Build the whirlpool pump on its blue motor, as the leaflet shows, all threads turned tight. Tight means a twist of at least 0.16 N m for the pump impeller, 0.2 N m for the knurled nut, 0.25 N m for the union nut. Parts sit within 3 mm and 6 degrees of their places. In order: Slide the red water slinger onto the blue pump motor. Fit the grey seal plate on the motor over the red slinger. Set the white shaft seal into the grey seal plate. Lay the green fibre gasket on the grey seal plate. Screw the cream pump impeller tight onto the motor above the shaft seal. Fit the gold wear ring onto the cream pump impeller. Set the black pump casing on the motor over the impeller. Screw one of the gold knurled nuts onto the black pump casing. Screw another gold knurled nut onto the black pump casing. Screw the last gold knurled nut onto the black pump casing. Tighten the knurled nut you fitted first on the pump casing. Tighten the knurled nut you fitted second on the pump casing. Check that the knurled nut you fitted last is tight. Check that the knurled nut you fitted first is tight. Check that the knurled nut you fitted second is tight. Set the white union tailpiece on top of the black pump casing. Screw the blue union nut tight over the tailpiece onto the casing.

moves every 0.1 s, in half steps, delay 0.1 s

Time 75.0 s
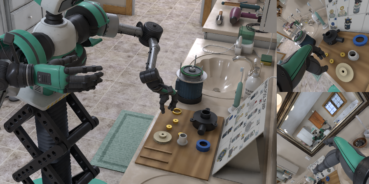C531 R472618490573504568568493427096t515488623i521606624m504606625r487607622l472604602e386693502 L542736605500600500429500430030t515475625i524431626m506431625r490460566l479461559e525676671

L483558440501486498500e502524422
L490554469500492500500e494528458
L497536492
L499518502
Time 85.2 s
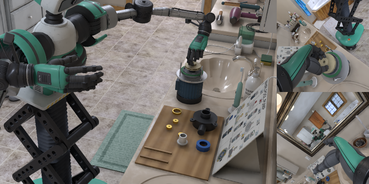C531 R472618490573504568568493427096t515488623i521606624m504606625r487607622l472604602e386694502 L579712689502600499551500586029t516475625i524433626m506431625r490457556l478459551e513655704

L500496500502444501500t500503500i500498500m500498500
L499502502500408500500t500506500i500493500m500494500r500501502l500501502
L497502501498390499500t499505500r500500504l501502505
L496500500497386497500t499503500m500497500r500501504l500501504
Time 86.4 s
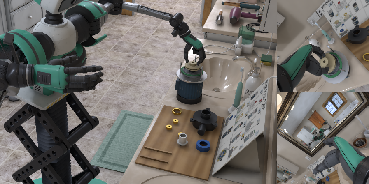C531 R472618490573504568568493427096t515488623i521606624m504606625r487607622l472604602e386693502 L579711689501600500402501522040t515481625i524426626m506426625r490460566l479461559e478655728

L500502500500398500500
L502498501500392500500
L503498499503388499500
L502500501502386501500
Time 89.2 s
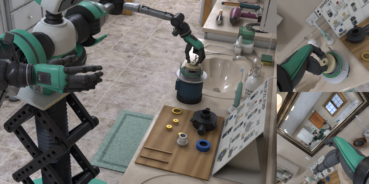C531 R472618490573504568568493427096t515488623i521606624m504606625r487607622l472604602e386693502 L579712689499600501412499547026t514474624i524433626m507432625r490459560l479460554e480656728

L499504502497596501500
L499504502497602501500
L499504502497608501500
L499502502497612501500
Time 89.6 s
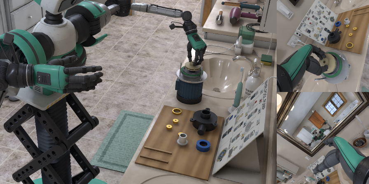C531 R472618490573504568568493427096t515488623i521606624m504606625r487607622l472604602e386693502 L579712690500600500463500593026t516474624i524433626m506433625r490459561l478460555e492656722

L499502502497614501500
L501502503498614504500
L501500503498610504500
L500500500501576503500e566494424
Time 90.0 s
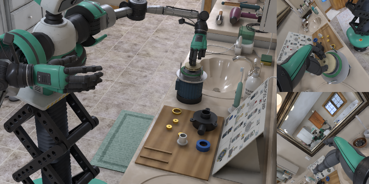C531 R472618490573504568568493427096t515488623i521606624m504606625r487607622l472604602e386693502 L579712690500600499531501595026t516473624i524433626m507433625r490459561l478460555e507655711

L500500500501534503500
Lt499492499m500502500
hold
Lt499494499i499505498
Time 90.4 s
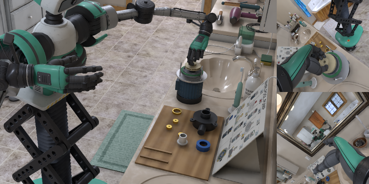C531 R472618490573504568568493427096t515488623i521606624m504606625r487607622l472604602e386693502 L579712689499600499553501585026t516473624i524433626m507433625r490459561l478460555e515655701

Lt500498499i500502499m500501499
L500500500500498500500t501501499i500499500m500500499
L500498500500492500500t501501500m500499500
L499496502500484500500t501502500i500498500m500498500
L499496502501454498500t500502500i500497500m500498500
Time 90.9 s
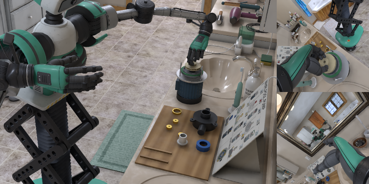C531 R472618490573504568568493427096t515488623i521606624m504606625r487607622l472604602e386693502 L579712689499600500551501586028t516475624i524432626m507432625r490459561l478460555e515654702

L498498499501418498500t500505500i500495500m500496500
L496500498501394498500t499504500i500494500m500496500r500500502l500500502
L496498498500386500500i500496500m500496500r500501503
L498498499498386499500t499502500r500501504
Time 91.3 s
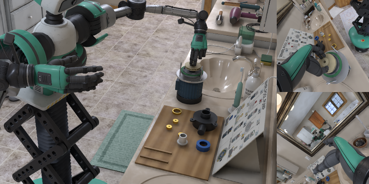C531 R472618490573504568568493427096t515488623i521606624m504606625r487607622l472604602e386693502 L579712690499600501495499600037t516479624i524426626m507427625r490459562l478460556e498655718

L499498497499386497500r500500502l500500502
L500498496501392498500r500500502e416506542
L499498497501398498500
L501498498501404498500l501500501
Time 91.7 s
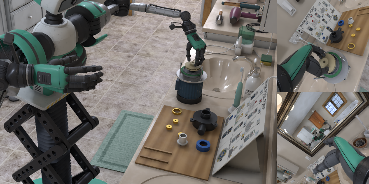C531 R472618490573504568568493427096t515488623i521606624m504606625r487607622l472604602e386693502 L579712690498600500433499574040t515480624i524425626m507426625r490460565l478460558e484656726

L501498498502408496500r500500501
L501498498502408496500l501501501e492494503
L501498498501404498500
L502498501503400499500
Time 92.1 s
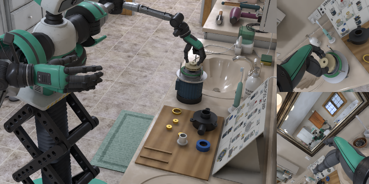C531 R472618490573504568568493427096t515488623i521606624m504606625r487607622l472604602e386693502 L579711689499600500401499517040t515481624i524425626m507426625r490460566l479461559e479655728

L502500501503394499500
L502500501502390501500
L503498499504386502500
L503498499504386502500
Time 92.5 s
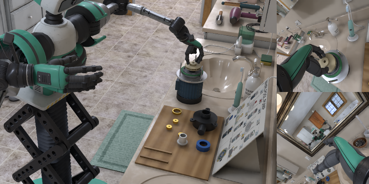C531 R472618490573504568568493427096t515488623i521606624m504606625r487607622l472604602e386693502 L579711689500600498415499447040t515481624i524425626m507426625r490460566l479461560e487655725

L500500500504386502500
L499500502504386502500
L498500499504416502500e562498449
L499500497503460503500
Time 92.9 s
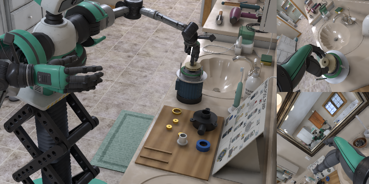C531 R472618490573504568568493427096t515488623i521606624m504606625r487607622l472604602e386693502 L579711689501600498479499402040t515481624i524425626m507426625r490460566l479461560e504656714

hold
hold
hold
hold
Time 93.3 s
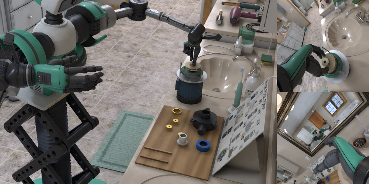C531 R472618490573504568568493427096t515488623i521606624m504606625r487607622l472604602e386693502 L579711689499600499496499400040t515481624i524425626m507426625r490460566l479461560e508655710

hold
hold
hold
L499504502500504500500t500497501i500505500m500503501
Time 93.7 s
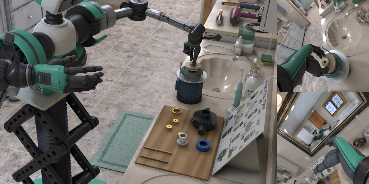C531 R472618490573504568568493427096t515488623i521606624m504606625r487607622l472604602e386693502 L579711689499600500496499400040t515481624i524425626m507426625r490460566l479461560e508655710

L500508500500508500500t500496501i500506500m500504501
L500506500500516500500t500496500i500506500m500505500
L500502500500528500500t500495500i500506500m500506500
L500500500498558499500t500495500i500501500m500506500
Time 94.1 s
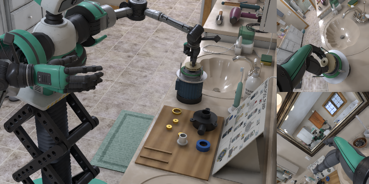C531 R472618490573504568568493427096t515488623i521606624m504606625r487607622l472604602e386693502 L579712689499600500488500401031t515477625i524431626m507430626r490460566l479461560e507655711

L500500500498590499500m500506500
L498500499498608499500t500495499i499504499m500503499r500500499l500500499
L498502499497612501500t500489497i499508498m500505497r500500497l500500498
L498502499497612501500t500483495i499510498m499508496l501500497
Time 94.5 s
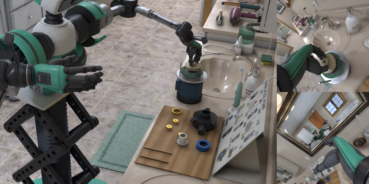C531 R472618490573504568568493427096t515488623i521606624m504606625r487607622l472604602e386693502 L579712689499600500432499426028t516475625i524432626m506432626r490460566l479461559e496655720

L498502499497610501500r500500497
L498500499496606498500t500483495i498510498m500509497r500500497l501499497e441502524
L498500499496600498500r500500497
L498502499496596498500m500510497r500500497l500500498
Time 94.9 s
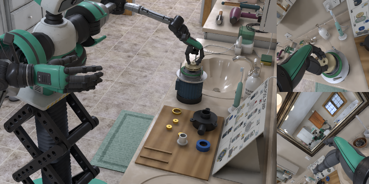C531 R472618490573504568568493427096t515488623i521606624m504606625r487607622l472604602e386694502 L579712689499600500400499493025t516473624i524433626m506433625r490460562l479461556e481654727

L500502500497592501500i499511497r500500497l500500498
L500502500497590501500
L500502500497592501500r500499497l500499498
L500502500497598501500
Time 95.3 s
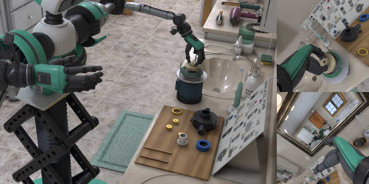C531 R472618490573504568568493427096t515488623i521606624m504606625r487607622l472604602e386693502 L579712690499600500416499555025t515474624i524434626m505433625r491460559l479460553e480655727

L500502500497604501500
L500500500497608501500r499499499l500499499
L499500502497612501500
L501500503499614502500
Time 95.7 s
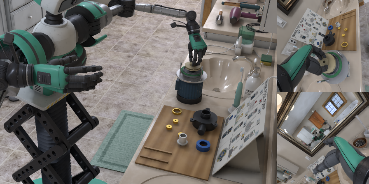C531 R472618490573504568568493427096t515488623i521606624m504606625r487607622l472604602e386694502 L579712689500600500484500599025t516474624i524434626m505433625r490459557l478459552e497656719

L501500503499614502500m501509497r500498499l500499499e604494408
L501498503499608502500
L502496501500572500500
L500500500502532501500
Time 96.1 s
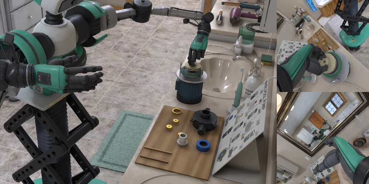C531 R472618489573504568568493427096t515488623i521606624m504606625r487607622l472604602e386694502 L580712689500600499551501586025t517473624i525434626m507433626r490457556l478458551e514655702

Lt498484495
hold
Lt499487497i498508498m499507497
L501498503501498503500t500495499i499503499m500503499
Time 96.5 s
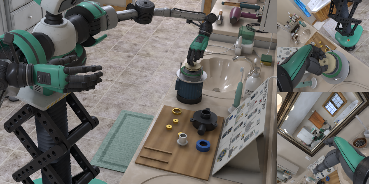C531 R472618490573504568568493427096t515488623i521606624m504606625r487607622l472604602e386693502 L579713689500600499553501585025t515473624i525434626m507433626r490457556l478458551e515655701

L501498503500496500500t501500500i500499500m501500500
L499496502500492500500t501501500i500499500m501499500
L500494500500482500500t501502500i500499500m500499500
L500496500500450500500t501503500i500498500m500499500
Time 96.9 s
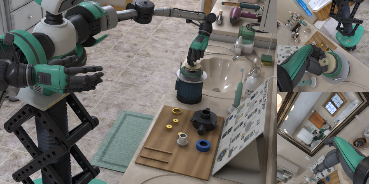C531 R472618490573504568568493427096t515488623i521606624m504606625r487607622l472604602e386693502 L579712689499600499550501587028t516475624i525432626m507431626r490457556l478458551e515655702

L500498500503414499500t500505500i500494499m500495499r500500501l500500501
L497500501501392498500t499505500i500493499m500494499r500502504l500502504
L496498498501386498500i499496499m499496499r500501503l501503504
L496500498498386499500i499499500r500502506l500501503
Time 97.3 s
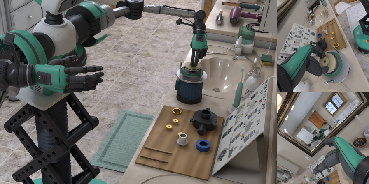C531 R472618490573504568568493427096t515488623i521606624m504606625r487607622l472604602e386694502 L580712690499600501493499600039t516480624i525426625m507426625r490458558l478459553e503655715

L497498497499386497500r500500504l500500502e404508554
L499498497499392497500r500500504l500500502
L500498496499400497500r500500502
L501498498501404498500r500500502l500500502e460494517
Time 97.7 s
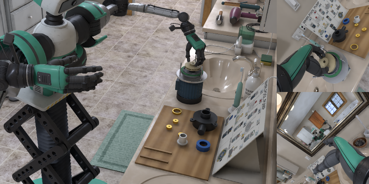C531 R472618490573504568568493427096t515488623i521606624m504606625r487607622l472604602e386694501 L579712690499600500420499560040t515481624i524426625m506425625r490459564l478460556e482656727

L499498497501408498500r500500502
L501496498501408498500r500500502l500500502
L498504499502404501500r500501501l501500501
L503500499503398499500
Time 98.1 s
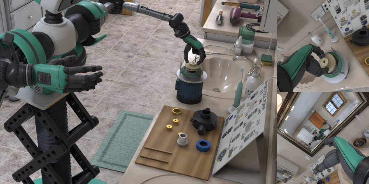C531 R472618490573504568568493427096t515488623i521606624m504606625r487607622l472604602e386693502 L579711690499600499400499507040t515481624i524426625m506425625r490459566l478460558e479655728

L503498499503394499500l501501501
L503498499504390500500
L502500501504386502500
L502500501504384502500
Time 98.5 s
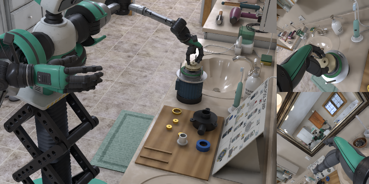C531 R472618490573504568568493427096t515488623i521606624m504606625r487607622l472604602e386693502 L580711689500600498429499430040t515481624i524426625m506425625r490460566l479461559e492654722

L500500500504384502500
L500500500504388502500
L498498499504422502500
L498500499503464503500
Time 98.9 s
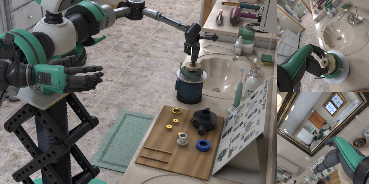C531 R472618490573504568568493427096t515488623i521606624m504606625r487607622l472604602e386693502 L580712689501600499489499401040t515481624i524426625m506425625r490460566l479461559e504656713

L497500501501492503500
L497500501
Lt500499500i500501500m500501500
L500502500499504502500t500496500i500504500m500504500
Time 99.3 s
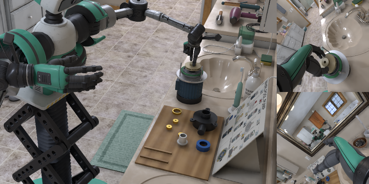C531 R472618490573504568568493427096t515488623i521606624m504606625r487607622l472604602e386693502 L579712689500600500496500400040t515481624i524426625m506426625r490460566l479461559e508656710

L500506500500508500500i500504500
L500506500500514500500t500496500i500504500m500504500
L500504500500522500500t499497500i500504500m500504500
L500500500499552502500t499497500i500504500m500504500
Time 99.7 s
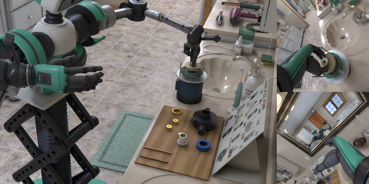C531 R472618490573504568568493427096t515488623i521606624m504606625r487607622l472604602e386693502 L580713689499600500487500401030t515476624i524431625m506430625r490460566l479461559e506656712

L498500499497584501500t500497500i500504500m500499500
L498500499498606499500t500499500i500501500m501500500
Re501500498 L496500500498612499500t500493498i500503499m500503499r500500499l500500499e414498556
L496500500498612499500t500487497i499506498m500507498r500500497l500500497
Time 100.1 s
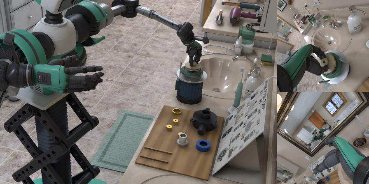C531 R472618490573504568568493427096t515488623i521606624m504606625r487607622l472604602e386693502 L580712689499600500428499430029t517475624i524432625m507431625r490460566l479461559e493655722

L498502499496612500500t499484496i499508498m499508498l501500497
L497502501497608501500i499508498r500500497
L497502501498602499500i499509498m500509497r500500497l501499498
L499502502496596498500t499486496l500500498
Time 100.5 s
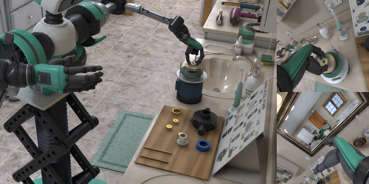C531 R472618490573504568568493427096t515488623i521606624m504606625r487607622l472604602e386693502 L579712689499600501400499499025t516473624i524433625m506431625r490460562l479461556e480654727

L499502502496592500500r500500497l500500498e492508503
L501502503497592501500r500500497l500500498
L501502503498594499500
L501502503498596499500r500499498l500499498
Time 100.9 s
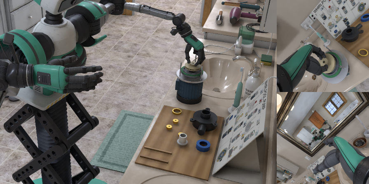C531 R472618490573504568568493427096t515488623i521606624m504606625r487607622l472604602e386694502 L579712689499600501415499553025t516473624i524434625m506432625r491460559l479461554e480655728

L501502503497600501500
L501502503497608503500
L504502502497612503500t499485496r499499499l500499499
L504500502497614501500
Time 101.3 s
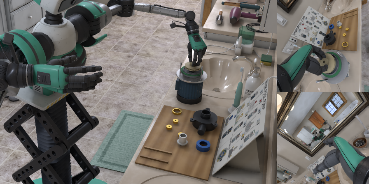C531 R472618490573504568568493427096t515488623i521606624m504606625r487607622l472604602e386693502 L579712690499600500480500598025t516473624i524433625m506432625r490459558l479459552e496656719

L504500502497612501500
L504500502497612501500r500499499l500499499e602500398
L503498499499582502500t498488497i498507498m500507498
L503498499501540503500t498490497r500499500
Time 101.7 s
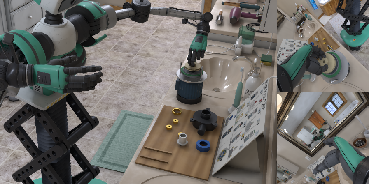C531 R472618489573504568568493427096t515488623i521606624m504606625r487607622l472604602e386694502 L579713690500600499550501587025t517473624i524433625m506432625r490458556l478458551e514655703

Lt497493499i499505499m500505499l501501501
Lt496496499i499504499m500504499r500500502l501501502
Lt497497499m500503499l501501502
L503500499500498500500t499498499i500502499m500502499l500500501
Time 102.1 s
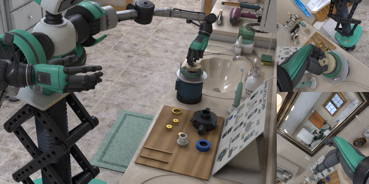C531 R472618490573504568568493427096t515488623i521606624m504606625r487607622l472604602e386693502 L579713690500600500554501584026t515473624i524433625m506431625r490458558l479459552e515656701

L503498499500496500500t501499500i500500499m500501500r500500499l500500499
L503496499500492500500t501500500i500499500m500499500
L501494498500486500500t500501500i499498500m500499500l500499499
L501496498500458500500t500502500m500498500r500500499l500499499
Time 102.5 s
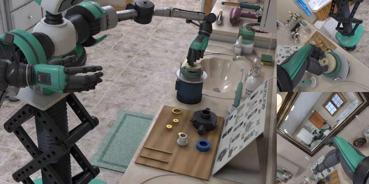C531 R472618490573504568568493427096t515488623i521606624m504606625r487607622l472604602e386693502 L579712690500600500550500586029t517474624i524431625m506430626r490458557l478459552e515655702

L500498500500420500500t500504500i500496500m500496500
L497498501500394500500t499505500i500496500m500496500r500501504l500502503
L496498500500386500500i500496500l500501503
L496498498501386498500t499503500l501502506
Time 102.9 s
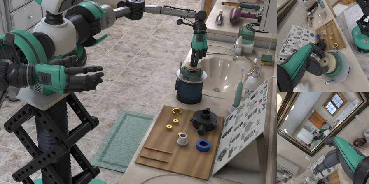C531 R472618490573504568568493427096t515488623i521606624m504606625r487607622l472604602e386694502 L580712690499600501497499600037t516478624i524427625m506426625r490459559l478459553e504655714

Re500500500 L499498497501386498500r500500502e401510557
L500498496499390497500r500500502l500500503
L500498496499398497500r500500502l500500502
L499500497501404498500r500500502l500500502
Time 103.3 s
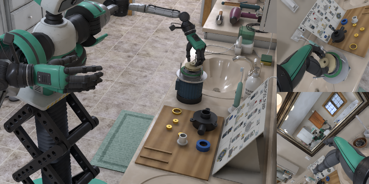C531 R472618490573504568568493427096t515488623i521606624m504606625r487607622l472604602e386694502 L579712689499600500428499569040t515480624i523426625m506426625r490459562l478460557e485657726

L499500497501406498500r500500502
L501498498501408498500r500500502
L501498498501406498500r500500502
L500500500503400499500e528502491
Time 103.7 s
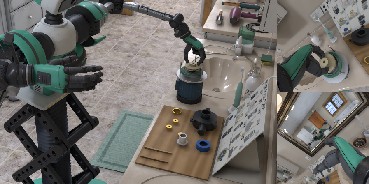C531 R472618490573504568568493427096t515488623i521606624m504606625r487607622l472604602e386694502 L579712689499600499400499502040t515480624i523426625m506426625r490459565l478461559e479654728

L502500501503394499500
L504498502503390499500
L502498501504386502500
L502500501504384502500r500501500
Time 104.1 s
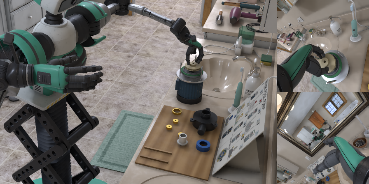C531 R472618490573504568568493427096t515488623i521606624m504606625r487607622l472604602e386694502 L579712689500600498426499433040t515480624i523426625m506426625r490459566l478461559e491655723

L500500500504386502500
L500500500504386502500
L500498500503414503500
L499500497503456503500
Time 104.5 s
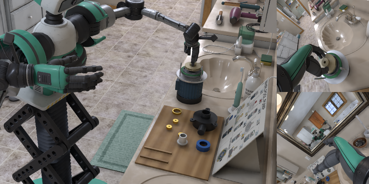C531 R472618490573504568568493427096t515488623i521606624m504606625r487607622l472604602e386694502 L580712689501600499491499400040t515480624i523426625m506426625r490460566l478461559e506656711

hold
L497500501
hold
hold
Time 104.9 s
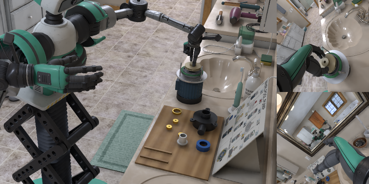C531 R472618490573504568568493427096t515488623i521606624m504606625r487607622l472604602e386693502 L579712689500600500496500400040t515480624i523426625m506426625r490460566l478461559e508657710

L500504500500504500500t500497500i500502500m500504500
L500506500500508500500t500496500i500504500m500505500
L500506500500516500500t500496500m500505500
L500502500500526500500t500496500i500504500m500505500
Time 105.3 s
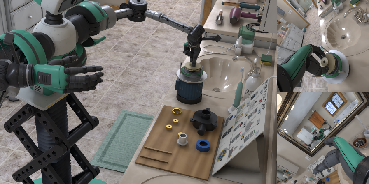C531 R472618490573504568568493427096t515488623i521606624m504606625r487607622l472604602e386694502 L580713689499600500492500400034t515478624i523428625m506430625r490460566l478461559e507657711

L498500499498558499500i500504500m500505500
L498500499497590501500t499497500i500504500m500500499
L498500499497608501500t499501500i500504500m500500499
L498500499498612499500t500498500i500501500m500503499e417492555
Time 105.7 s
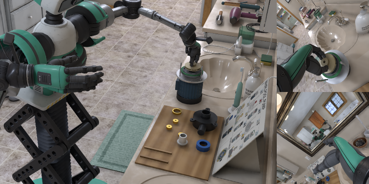C531 R472618490573504568568493427096t515488623i521606624m504606625r487607622l472604602e386694502 L579713689499600500440499420029t515475624i524432625m506431625r490460566l478461559e496655720

L498500499498612499500t500491498i500503499m500507498r500499498l501500499
L499502497497612501500t501484496i499507498m500509498r500500497l501500497e425498537
L499500497496606500500t501484496i499508498m500510497r500500497
L499500497496600500500i499508498r500500497
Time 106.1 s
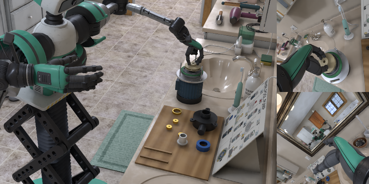C531 R472618490573504568568493427096t515488623i521606624m504606625r487607622l472604602e386694502 L579713690498600501403499476026t515474624i524432625m506432625r490460564l479460557e484654726

L499502497496596498500t501485496r500500497l500500498e479508508
L499500497496592498500r500500497l500500498
L499500497496590500500m500510497r500500497l500499498
L498502499497594501500
